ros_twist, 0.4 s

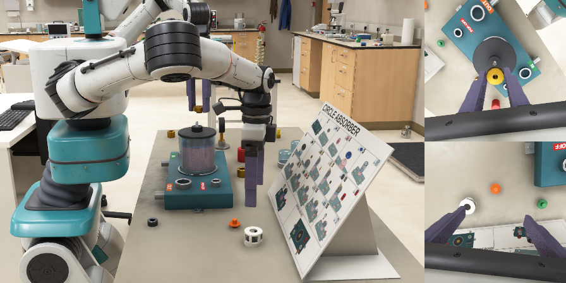R 434 -242 98, -1 0 -100, 35 94 0, 120. L 340 68 231, 0 0 -100, -80 60 0, 35. Base. Camera 214 -1178 506, 12 95 -29, 99 -13 -1

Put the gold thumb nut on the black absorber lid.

right_twist: {linear: {x: 0.000, y: 0.000, z: 0.000}, angular: {x: 0.00, y: 0.00, z: 0.00}}
right_gripper: {position: 0.120}
left_twist: {linear: {x: -0.014, y: -0.020, z: -0.034}, angular: {x: 0.00, y: -0.01, z: 0.05}}
left_gripper: {position: 0.025}
cmd_vel: {linear: {x: 0.000, y: 0.000}, angular: {z: 0.000}}
